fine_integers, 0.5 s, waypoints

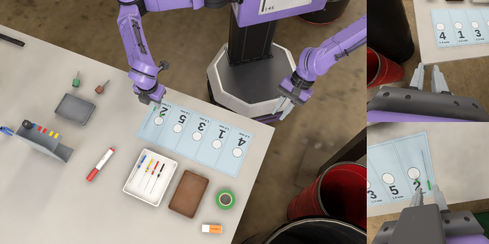R 363 -537 48, 1 -1 -100, -61 -79 0, 28. L 508 -134 61, 35 -48 -80, -81 -59 0, 22. Camera 914 -465 1152, -38 1 -92, 21 98 -7
36339,-53714,4846,29715,-10119,164,2783,50823,-13401,6055,24395,-12400,8115,2152

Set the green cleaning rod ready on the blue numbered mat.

36006,-53658,3137,29690,-10255,16,1483,50862,-13375,6060,24400,-12394,8115,2152
